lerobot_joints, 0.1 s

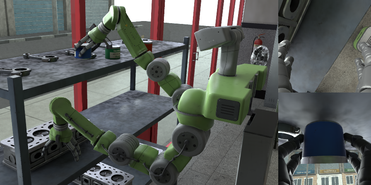R joints -15 91 30 25 132 125 49, 741 -44 1610, 71 11 -70, -16 99 0, 70, tips 19 -44 147, 18 42 147, -18 41 147, -18 -44 147. L joints 7 28 63 29 137 141 148, 658 219 1197, 19 -17 -97, -90 -43 -10, 126, tips 18 74 147, 18 -74 147, -18 -74 147, -18 74 147. Torso joints 847. Camera -185 1065 1861, 46 -83 -31, -87 -49 3
{"right_j1.pos": -14.6, "right_j2.pos": 91.5, "right_j3.pos": 29.8, "right_j4.pos": 24.9, "right_j5.pos": 132.1, "right_j6.pos": 125.1, "right_j7.pos": 49.5, "right_grip.pos": 56, "right_thumb_x.pos": 18.6, "right_thumb_y.pos": -44.4, "right_thumb_z.pos": 146.6, "right_index_x.pos": 18.4, "right_index_y.pos": 41.8, "right_index_z.pos": 146.7, "right_middle_x.pos": -18.4, "right_middle_y.pos": 41.4, "right_middle_z.pos": 146.6, "right_ring_x.pos": -18.4, "right_ring_y.pos": -43.9, "right_ring_z.pos": 146.6, "left_j1.pos": 6.8, "left_j2.pos": 27.5, "left_j3.pos": 62.8, "left_j4.pos": 29.5, "left_j5.pos": 137.1, "left_j6.pos": 140.7, "left_j7.pos": 148.2, "left_grip.pos": 100, "left_thumb_x.pos": 18.4, "left_thumb_y.pos": 74.0, "left_thumb_z.pos": 146.6, "left_index_x.pos": 18.4, "left_index_y.pos": -74.1, "left_index_z.pos": 146.5, "left_middle_x.pos": -18.4, "left_middle_y.pos": -74.1, "left_middle_z.pos": 146.5, "left_ring_x.pos": -18.4, "left_ring_y.pos": 74.1, "left_ring_z.pos": 146.5, "t1.pos": 847.5}

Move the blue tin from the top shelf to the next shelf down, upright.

{"right_j1.pos": -16.7, "right_j2.pos": 88.2, "right_j3.pos": 36.2, "right_j4.pos": 24.8, "right_j5.pos": 127.3, "right_j6.pos": 130.1, "right_j7.pos": 47.1, "right_grip.pos": 44, "right_thumb_x.pos": 18.5, "right_thumb_y.pos": -35.0, "right_thumb_z.pos": 146.3, "right_index_x.pos": 18.4, "right_index_y.pos": 25.9, "right_index_z.pos": 144.9, "right_middle_x.pos": -18.4, "right_middle_y.pos": 25.7, "right_middle_z.pos": 144.7, "right_ring_x.pos": -18.4, "right_ring_y.pos": -27.6, "right_ring_z.pos": 144.6, "left_j1.pos": 6.9, "left_j2.pos": 27.1, "left_j3.pos": 63.3, "left_j4.pos": 29.6, "left_j5.pos": 137.0, "left_j6.pos": 140.9, "left_j7.pos": 148.0, "left_grip.pos": 100, "left_thumb_x.pos": 18.4, "left_thumb_y.pos": 74.0, "left_thumb_z.pos": 146.6, "left_index_x.pos": 18.4, "left_index_y.pos": -74.1, "left_index_z.pos": 146.5, "left_middle_x.pos": -18.4, "left_middle_y.pos": -74.1, "left_middle_z.pos": 146.5, "left_ring_x.pos": -18.4, "left_ring_y.pos": 74.1, "left_ring_z.pos": 146.5, "t1.pos": 847.6}
